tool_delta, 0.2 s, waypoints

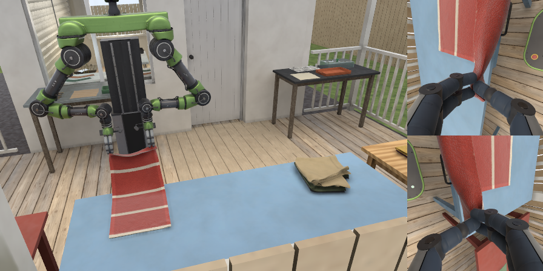R -569 829 1464, 14 79 -60, 19 -61 -77, 0, tips 0 -2 140, 12 2 143, -12 6 145. L -341 828 1524, 15 79 -59, -18 61 77, 0, tips 0 6 142, 12 -6 145, -12 -6 145. Base. Camera 1857, -2 45 89, 100 4 0

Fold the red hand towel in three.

R501508521502499501500t500514492i500488493m500484491 L500489523498501499501t500482490i500515492m500515493 B500500500
